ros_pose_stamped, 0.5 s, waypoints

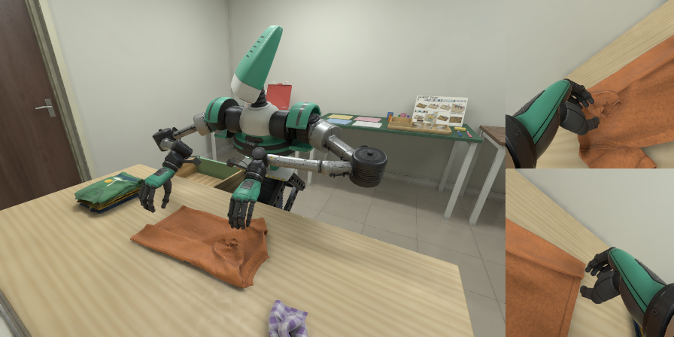R 538 -133 857, 23 0 -97, 97 0 23, 30, tips 15 24 124, 21 69 125, 4 69 125, -12 70 121, -28 72 109. L 461 154 855, 26 4 -96, -95 -16 -26, 30, tips 15 -25 124, 21 -69 125, 4 -69 125, -13 -70 121, -27 -72 110. Base. Camera 949 519 1286, -78 -50 -38, -53 84 -1
right_pose: {position: {x: 0.5384, y: -0.1331, z: 0.8569}, orientation: {x: 0.702, y: 0.702, z: 0.085, w: 0.082}}
right_gripper: {position: 0.0301}
right_thumb: {thumb_x: 0.0147, thumb_y: 0.0241, thumb_z: 0.1243}
right_index: {index_x: 0.0210, index_y: 0.0692, index_z: 0.1253}
right_middle: {middle_x: 0.0041, middle_y: 0.0692, middle_z: 0.1250}
right_ring: {ring_x: -0.0124, ring_y: 0.0700, ring_z: 0.1214}
right_little: {little_x: -0.0275, little_y: 0.0720, little_z: 0.1092}
left_pose: {position: {x: 0.4614, y: 0.1541, z: 0.8550}, orientation: {x: -0.757, y: 0.639, z: -0.086, w: 0.101}}
left_gripper: {position: 0.0298}
left_thumb: {thumb_x: 0.0150, thumb_y: -0.0246, thumb_z: 0.1242}
left_index: {index_x: 0.0213, index_y: -0.0693, index_z: 0.1251}
left_middle: {middle_x: 0.0042, middle_y: -0.0694, middle_z: 0.1253}
left_ring: {ring_x: -0.0126, ring_y: -0.0700, ring_z: 0.1214}
left_little: {little_x: -0.0274, little_y: -0.0715, little_z: 0.1096}
base: {forward: 0.0000, left: 0.0000, turn_left: 0.000}

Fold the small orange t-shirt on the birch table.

right_pose: {position: {x: 0.5346, y: -0.1329, z: 0.8640}, orientation: {x: 0.706, y: 0.701, z: 0.071, w: 0.072}}
right_gripper: {position: 0.0302}
right_thumb: {thumb_x: 0.0148, thumb_y: 0.0237, thumb_z: 0.1242}
right_index: {index_x: 0.0210, index_y: 0.0699, index_z: 0.1253}
right_ring: {ring_x: -0.0124, ring_y: 0.0704, ring_z: 0.1213}
right_little: {little_x: -0.0273, little_y: 0.0723, little_z: 0.1092}
left_pose: {position: {x: 0.4618, y: 0.1536, z: 0.8625}, orientation: {x: -0.760, y: 0.638, z: -0.079, w: 0.094}}
left_gripper: {position: 0.0302}
left_thumb: {thumb_x: 0.0151, thumb_y: -0.0250, thumb_z: 0.1240}
left_index: {index_x: 0.0212, index_y: -0.0698, index_z: 0.1249}
left_middle: {middle_x: 0.0043, middle_y: -0.0699, middle_z: 0.1253}
left_ring: {ring_x: -0.0126, ring_y: -0.0695, ring_z: 0.1214}
left_little: {little_x: -0.0273, little_y: -0.0717, little_z: 0.1096}
